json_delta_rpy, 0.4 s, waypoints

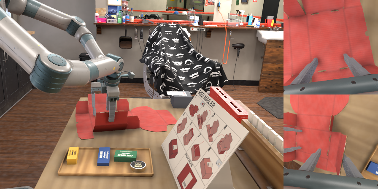R 566 -166 106, 0 30 -95, 1 -95 -30, 71. L 567 69 17, 0 -27 -96, -100 -1 0, 95. Base. Camera 397 -1377 594, 24 92 -31, 97 -24 3

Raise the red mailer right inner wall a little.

{"right": {"position": {"x": -23.9, "y": -11.4, "z": 25.4}, "rotation": {"roll": -12.5, "pitch": -0.1, "yaw": 0.0}}, "left": {"position": {"x": -1.0, "y": 0.0, "z": -16.8}, "rotation": {"roll": -0.2, "pitch": 0.0, "yaw": -0.4}, "grip": 0.75}}
